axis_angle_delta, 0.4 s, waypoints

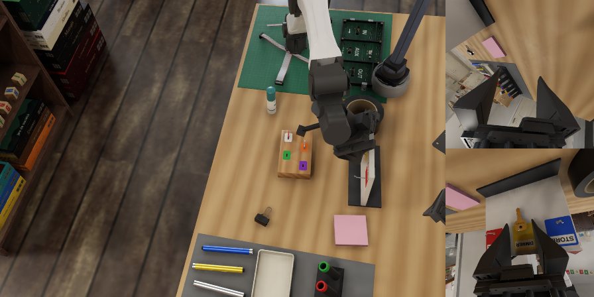R 301 107 106, -32 59 -74, -87 -49 -2, 45. L 330 349 110, 47 -34 -81, 1 92 -38, 75. Camera 869 395 1125, -30 -45 -84, -72 69 -11

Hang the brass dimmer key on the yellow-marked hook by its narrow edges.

right position: 2.4 -4.5 1.2; rotation: -0.84 0.36 -0.40 0.9
